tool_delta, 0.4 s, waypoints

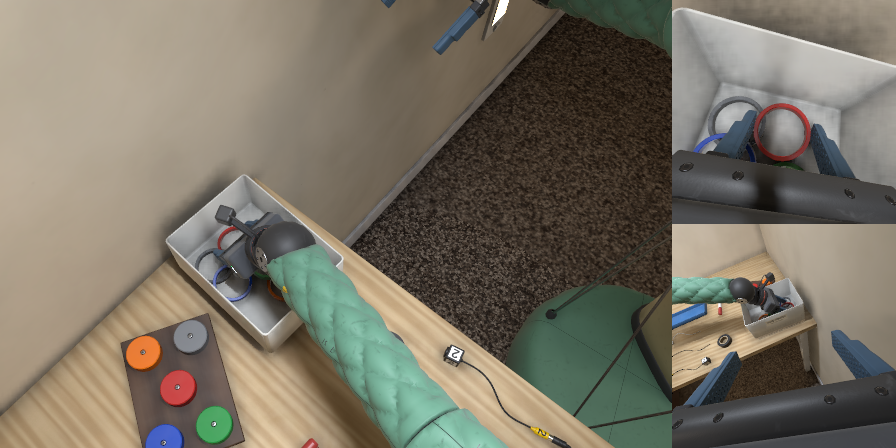R 119 652 685, -66 57 -49, -59 1 81, 110. L -175 954 469, -50 74 45, 67 0 74, 65. Camera 986, 0 88 47, 100 0 0

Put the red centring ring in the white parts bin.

R500500500500500500500 L500499500499501499517
